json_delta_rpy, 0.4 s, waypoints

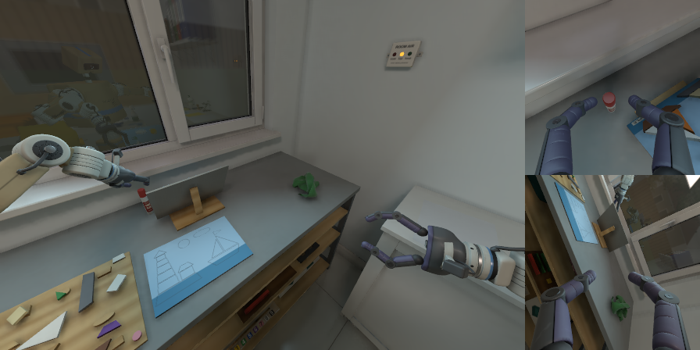R 453 -157 210, 33 92 -19, 50 0 87, 47, tips 0 -33 146, 0 31 147. L 532 621 166, 62 29 -73, 42 -91 0, 46, tips 0 32 146, 0 -31 146. Base. Head 14 31. Camera 117 23 545, 83 21 -52, 25 -97 0

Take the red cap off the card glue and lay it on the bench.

{"right": {"position": {"x": 0.0, "y": 0.1, "z": 0.0}, "rotation": {"roll": -0.1, "pitch": -0.1, "yaw": -0.7}, "grip": 0.37, "thumb": {"thumb_x": 0.0, "thumb_y": -0.3, "thumb_z": -0.3}, "index": {"index_x": 0.0, "index_y": 0.5, "index_z": -0.3}}, "left": {"position": {"x": 3.6, "y": 6.1, "z": -15.0}, "rotation": {"roll": -0.4, "pitch": -0.5, "yaw": -0.6}, "grip": 0.31, "thumb": {"thumb_x": 0.0, "thumb_y": -4.4, "thumb_z": -0.6}, "index": {"index_x": 0.0, "index_y": 5.2, "index_z": -0.9}}, "base": {"forward": 0.2, "left": -0.2, "turn_left": -0.1}}
